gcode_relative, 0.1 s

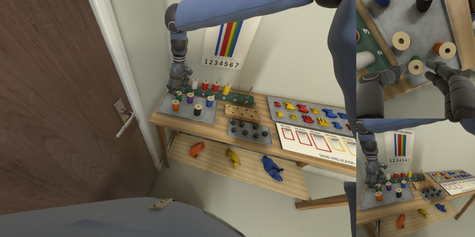R 728 190 84, -1 0 -100, -87 49 1, 46, tips 0 -35 176, 15 33 178, -15 34 178. Base. Camera 131 20 541, 63 18 -76, 28 -96 0

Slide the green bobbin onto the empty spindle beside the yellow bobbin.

G91 G1 X0.0 Y-0.3 Z-5.1 A0.0 B0.0 C0.0 S36.6
M100 (thumb) 0.0 2.2 0.0
M100 (index) 0.0 -2.3 0.0
M100 (middle) 0.0 -1.9 0.0
